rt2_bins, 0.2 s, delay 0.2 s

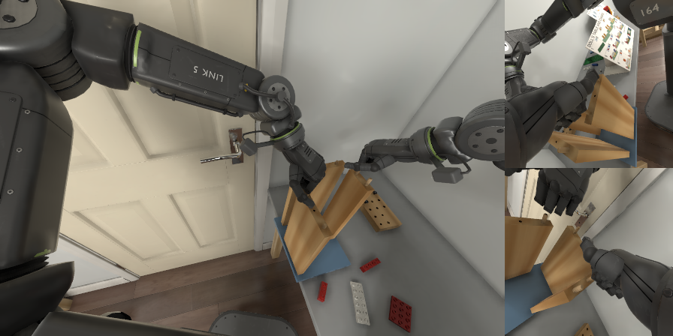R 440 -218 1074, 1 1 -100, 67 74 1, 0, tips 62 72 57, 17 35 53, 5 33 54, -8 32 49, -17 32 46. L 377 -66 1073, -1 0 -100, 43 90 0, 0, tips 61 -72 58, 17 -35 53, 5 -34 54, -8 -31 49, -18 -31 46. Base. Camera 133 8 1398, 68 8 -73, 12 -99 0

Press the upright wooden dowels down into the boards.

0 128 128 119 128 128 128 255 128 128 128 128 128 128 128 128 128 128 128 128 128 128 128 128 128 125 128 128 128 255 128 128 128 128 128 128 128 128 128 128 128 128 128 128 128 128 128 128
